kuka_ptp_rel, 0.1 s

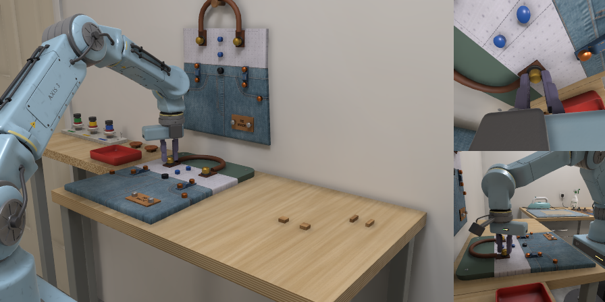R joints -32 51 -23 70 0 74 104, 655 217 43, 0 0 -100, -89 46 0, 18. Torso joints 461. Camera -172 -667 393, 74 62 -27, 64 -77 -1

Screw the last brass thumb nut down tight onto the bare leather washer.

PTP_REL {A1 -1.65, A2 0.46, A3 -3.34, A4 0.54, A5 2.74, A6 0.58, A7 10.16}
GRIP(0.0)
